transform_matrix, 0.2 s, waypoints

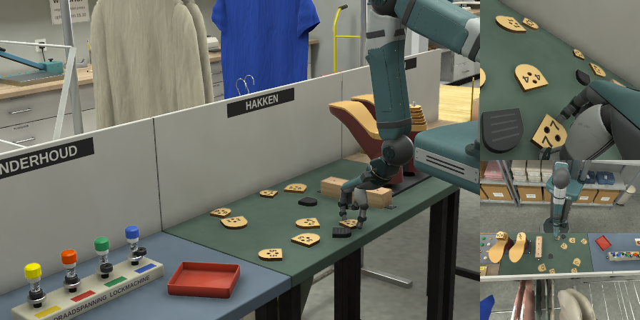R 428 154 815, -2 14 -99, 99 16 0, 26, tips 15 17 124, 15 72 126, 6 44 69. Base. Camera -924 1005 1440, 89 -36 -28, -39 -92 -4
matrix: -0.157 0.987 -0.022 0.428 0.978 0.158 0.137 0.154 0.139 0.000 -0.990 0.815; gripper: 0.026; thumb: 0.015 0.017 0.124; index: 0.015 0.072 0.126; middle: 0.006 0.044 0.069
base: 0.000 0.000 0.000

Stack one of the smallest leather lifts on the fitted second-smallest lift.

matrix: 0.040 0.999 0.012 0.428 0.956 -0.042 0.290 0.153 0.291 0.000 -0.957 0.815; gripper: 0.011; thumb: 0.015 0.021 0.124; index: 0.015 0.068 0.125
